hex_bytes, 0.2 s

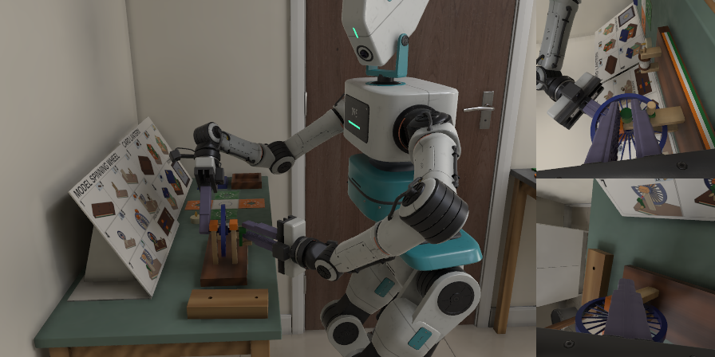R -166 480 1091, 0 76 -65, -3 65 76, 0. L -58 486 1093, -72 1 70, 1 100 -1, 17. Base. Camera 1354, -1 31 95, 100 2 0

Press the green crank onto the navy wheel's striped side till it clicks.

8567FB803800800800FFF8348017C3800800800FF3800800800
